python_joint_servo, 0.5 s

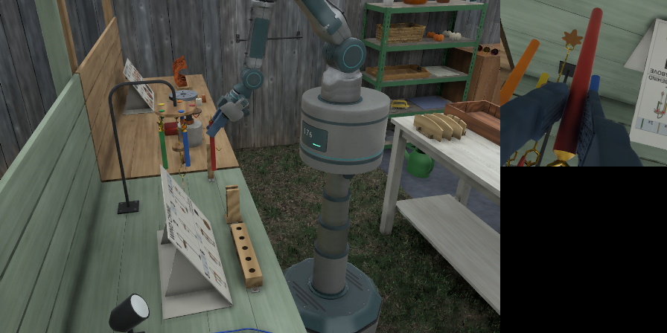R joints 13 35 135 12 -29 -3, 530 -139 1104, 58 -24 -78, 38 93 0, 17. Torso joints 426. Base. Camera 1190 1118 1676, -49 -75 -45, -83 56 -2
arm.servo_j([0.229, 0.608, 2.361, 0.208, -0.504, -0.058])
arm.gripper.move(0.017)
torso.move(0.426)
base.move(0.000, 0.000, 0.000)

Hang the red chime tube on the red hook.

arm.servo_j([0.269, 0.606, 2.345, 0.161, -0.486, -0.050])
arm.gripper.move(0.013)
